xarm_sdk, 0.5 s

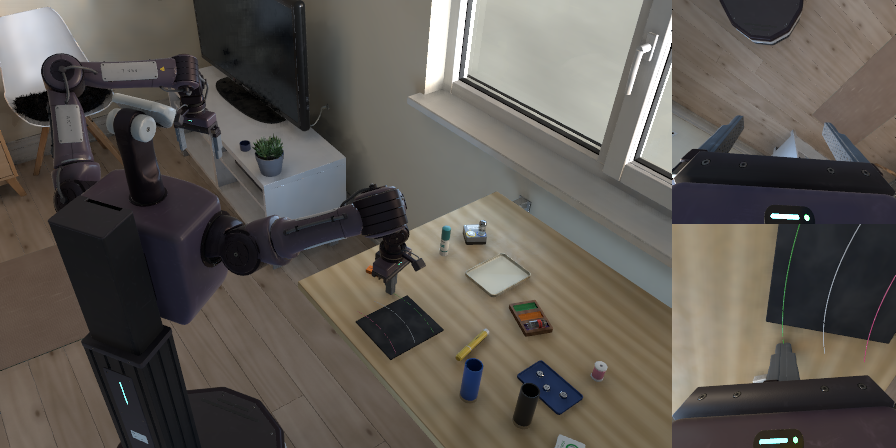R 389 -446 775, 0 0 -100, -95 30 0, 0. L 481 175 1015, 0 0 -100, 0 100 0, 110. Base. Camera -782 -814 1976, 71 32 -62, 40 -92 -1
right.set_servo_cartesian([388.9, -445.8, 775.2, 179.9, 0.2, -107.4])
right.set_gripper_position(0)
left.set_servo_cartesian([481.0, 174.6, 1014.8, 179.9, -0.1, -180.0])
left.set_gripper_position(850)
base.move(0.0, 0.0, 0.0)

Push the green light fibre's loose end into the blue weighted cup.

right.set_servo_cartesian([387.3, -447.0, 805.1, 180.0, 1.2, -107.4])
right.set_gripper_position(4)
left.set_servo_cartesian([481.1, 174.4, 1014.7, 180.0, -0.1, -180.0])
base.move(0.1, 0.0, 0.0)
